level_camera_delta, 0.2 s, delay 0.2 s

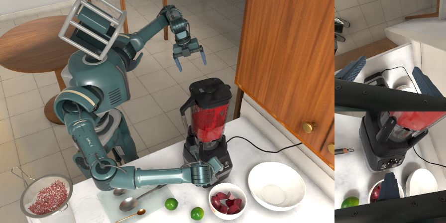R 140 975 757, 28 72 64, 76 -58 31, 0. L 94 845 1260, 31 95 -3, 95 -31 -4, 106. Base. Camera 1165, -2 67 74, 100 3 0

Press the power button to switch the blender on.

R515525496512508511501 L500500500 B500500500
